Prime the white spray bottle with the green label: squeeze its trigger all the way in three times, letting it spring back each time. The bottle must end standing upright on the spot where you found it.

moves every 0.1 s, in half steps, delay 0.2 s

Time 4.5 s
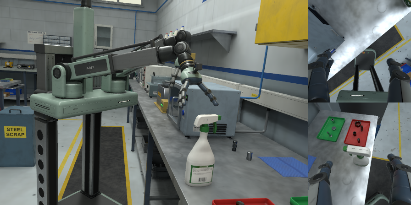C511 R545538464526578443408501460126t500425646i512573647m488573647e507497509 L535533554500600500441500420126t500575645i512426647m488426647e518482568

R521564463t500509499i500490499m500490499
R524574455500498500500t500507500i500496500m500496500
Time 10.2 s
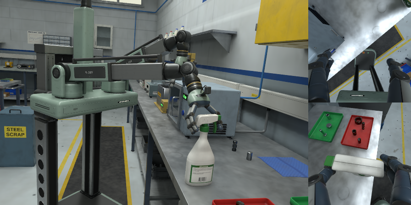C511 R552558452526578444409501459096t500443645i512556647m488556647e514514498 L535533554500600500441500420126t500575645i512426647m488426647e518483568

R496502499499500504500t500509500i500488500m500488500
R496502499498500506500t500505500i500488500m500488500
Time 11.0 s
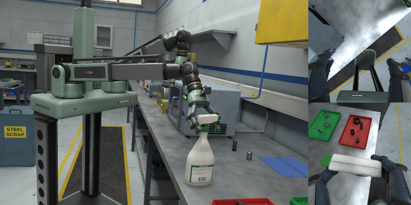C511 R550558451522579442409496459070t500448645i512535647m488534646e514514498 L535533554500600500441500420126t500575645i512426647m488426647e518483568

R496502499499500504500t500532493i500478494m500479494
Rt500533490i500473492m500475493
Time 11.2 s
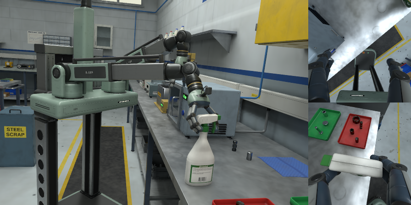C511 R550559451521579442409494459054t500458645i512530645m488529645e515514498 L536533554500600500441500420126t500575645i512426647m488426647e518483568

Ri500475494m500477495
Rt500534490
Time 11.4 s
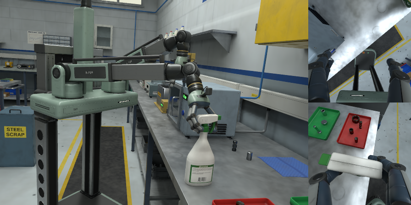C511 R550559451520579442409493459047t500462645i512526644m488525643e516514498 L536533554500600500441500420126t500575645i512426647m488426647e518483568

Ri500478495
hold
hold
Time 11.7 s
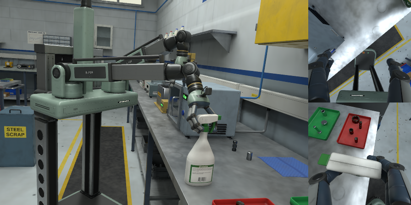C511 R550559451520579442409493459047t500461645i512525644m488524644e515514498 L536533554500600500441500420126t500575645i512426647m488426647e518482568

hold
R499496502
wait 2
R501496503501500498500t500518497i500488498m500489498
R501494503501500496500t500501500i500499500m500499500
R503494503500500494500t500499500i500502500m500502500
R506494502501500492500t500498500i500504500m500504500
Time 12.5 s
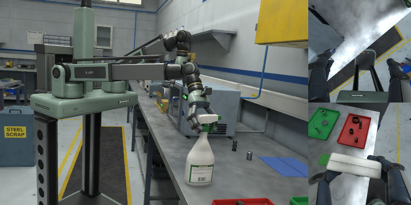C511 R550559451520579442409494459049t500459645i512526644m488524644e515514498 L536533554500600500441500420126t500575645i512426647m488426647e518482568

R505496504502500490500t500496500i500514501m500515501
R504496501504500491500t500485500i500528501m500529501
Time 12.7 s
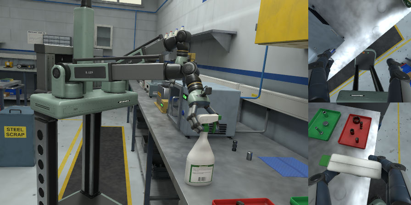C511 R551559451522579442409496459059t500452645i512529645m488529645e515514498 L536533554500600500441500420126t500575645i512426647m488426647e518482568

R503498503t500483499i500531500m500531500
Rt500491499i500517500m500524498
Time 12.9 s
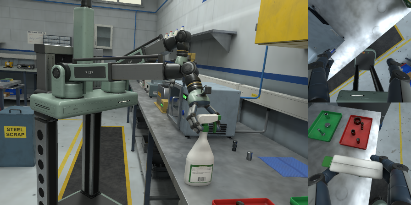C511 R551558451524578443409499459069t500450646i512537646m488537646e514514498 L535533554500600500441500420126t500575645i512426647m488426647e518482568

Rt500503500i500503500m500505500
Rm500495501
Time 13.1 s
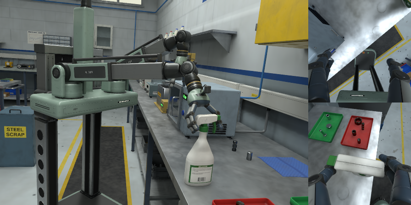C511 R551558452526578443409501459103t500438645i512557646m488558646e513513498 L535533554500600500441500420126t500575645i512426647m488426647e518482568

Ri500497500
Rt500502500i500498500
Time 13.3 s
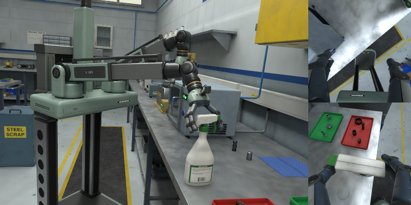C511 R552558452526578443409501459102t500440645i512558646m488562646e514513498 L535533554500600500441500420126t500575645i512426647m488426647e518483568

Rm500498500
hold
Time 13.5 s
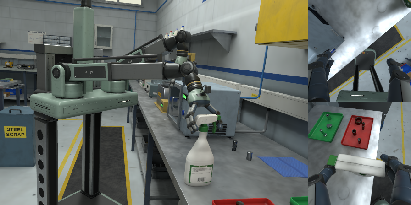C511 R552558452526578444409501459096t500443646i512556646m488557647e514513498 L535533554500600500441500420126t500575645i512426647m488426647e518483568

R501504498
R501506498
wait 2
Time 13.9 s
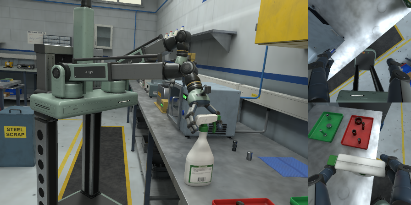C511 R552558452526578444409501459095t500444645i512556646m488556647e514513498 L535533554500600500441500420126t500575645i512426647m488426647e518483568

hold
R497502501t500504500i500493500m500494500
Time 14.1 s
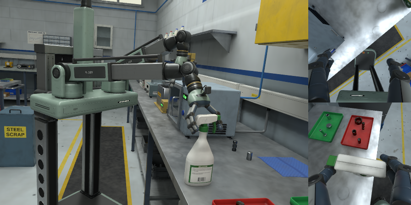C511 R552558452526578444409501459095t500444645i512556646m488556647e514513497 L535533554500600500441500420126t500575645i512426647m488426647e518483568

R497502501499500502500t500511500i500487500m500488500
R496502500499500504500i500487500m500488500
R496502499498500506500t500508500i500487500m500488500
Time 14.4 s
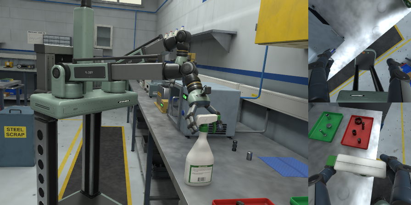C511 R552558452526578444409501459093t500444645i512554646m488554647e514514497 L535533554500600500441500420126t500575645i512426647m488426647e518483568

R496502499498500506500t500505500i500488500m500488500
R496504499500500506500t500497500i500488500m500488500
